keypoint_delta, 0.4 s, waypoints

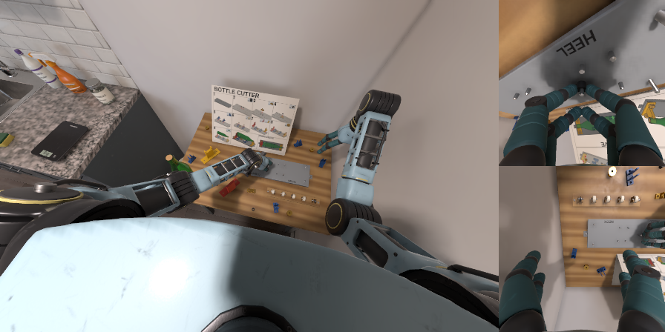R 334 537 333, 0 100 0, -98 0 22, 112, tips 19 -66 131, 19 66 131, -19 66 131, -19 -66 131. L 79 767 405, 36 85 39, -73 0 68, 9, tips 19 12 131, 19 -13 131, -19 -7 130, -19 7 130. Base. Camera 804, 0 90 45, 100 0 0

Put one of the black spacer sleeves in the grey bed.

R499500500 L500501500502501496496501502t500499500i500499500m500499500r500498499
